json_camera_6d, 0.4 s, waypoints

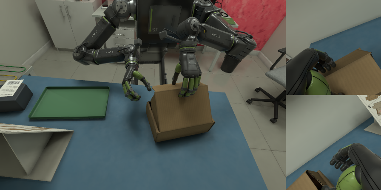R -1 -8 576, 63 76 -16, -71 48 -52, 48, tips 16 11 123, 21 74 125, 4 74 125, -13 74 122, -28 76 110. L 140 -27 565, -19 75 63, -22 -66 72, 60, tips 15 -8 124, 21 -83 126, 4 -83 125, -12 -83 122, -28 -86 110. Base. Camera 1367, 4 -68 -73
{"right": {"position": [-0.001, -0.008, 0.576], "rotation": [0.318, -0.440, -0.840, -0.708, 0.479, -0.518], "gripper": 0.048, "thumb": [0.016, 0.011, 0.123], "index": [0.021, 0.074, 0.125], "middle": [0.004, 0.074, 0.125], "ring": [-0.013, 0.074, 0.122], "little": [-0.028, 0.076, 0.110]}, "left": {"position": [0.140, -0.027, 0.565], "rotation": [-0.956, 0.007, -0.293, -0.225, -0.659, 0.718], "gripper": 0.060, "thumb": [0.015, -0.008, 0.124], "index": [0.021, -0.083, 0.126], "middle": [0.004, -0.083, 0.125], "ring": [-0.012, -0.083, 0.122], "little": [-0.028, -0.086, 0.110]}, "base": [0.000, 0.000, 0.000]}

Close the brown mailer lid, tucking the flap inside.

{"right": {"position": [-0.044, 0.013, 0.548], "rotation": [0.621, -0.426, -0.658, -0.310, 0.638, -0.705], "gripper": 0.053, "thumb": [0.015, 0.012, 0.124], "index": [0.021, 0.081, 0.125], "middle": [0.004, 0.081, 0.125], "ring": [-0.012, 0.081, 0.121], "little": [-0.028, 0.083, 0.109]}, "left": {"position": [0.139, -0.025, 0.565], "rotation": [-0.957, 0.008, -0.291, -0.225, -0.655, 0.721], "gripper": 0.054, "thumb": [0.015, -0.015, 0.124], "index": [0.021, -0.082, 0.126], "middle": [0.004, -0.082, 0.126], "ring": [-0.012, -0.083, 0.122], "little": [-0.028, -0.085, 0.110]}, "base": [0.000, 0.000, 0.000]}
